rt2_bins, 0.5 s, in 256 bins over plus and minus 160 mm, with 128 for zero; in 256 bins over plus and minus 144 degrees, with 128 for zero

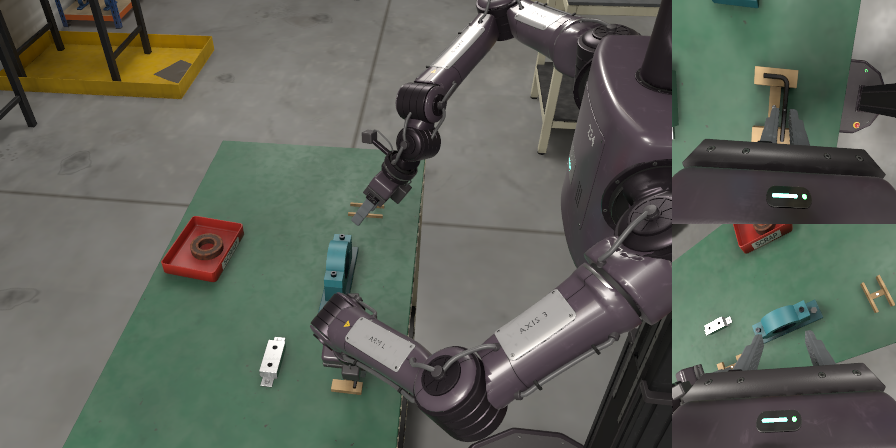R 485 -220 205, 50 0 -87, -32 -93 -19, 60. L 472 50 20, -1 -32 -95, -100 0 0, 14. Base. Camera 354 808 1076, 14 -74 -66, -99 -15 -4

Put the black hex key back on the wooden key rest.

0 128 128 128 128 128 128 116 127 132 141 128 128 128 219 128 128 128
